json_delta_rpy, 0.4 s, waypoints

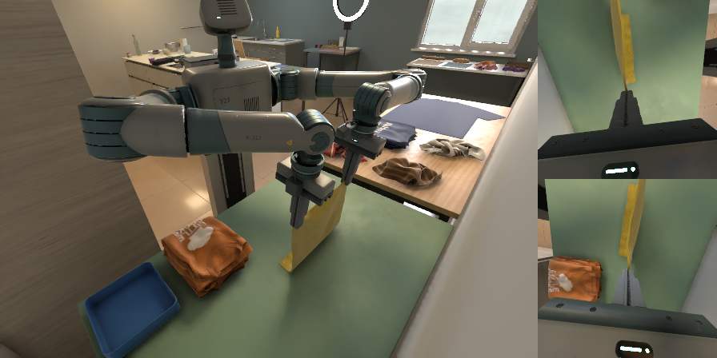R 568 -65 242, -11 -3 -99, 96 26 -11, 3. L 503 175 243, -10 -3 -99, -96 -26 11, 3. Base. Camera 936 -346 699, -72 40 -57, 51 86 -4

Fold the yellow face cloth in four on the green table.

{"right": {"position": {"x": 22.2, "y": 6.4, "z": -24.3}, "rotation": {"roll": 0.8, "pitch": -1.8, "yaw": 0.1}, "grip": 0.00}, "left": {"position": {"x": 22.4, "y": 6.4, "z": -24.5}, "rotation": {"roll": 0.8, "pitch": -2.0, "yaw": -0.2}, "grip": 0.00}, "base": {"forward": -0.1, "left": 0.2, "turn_left": 0.0}}
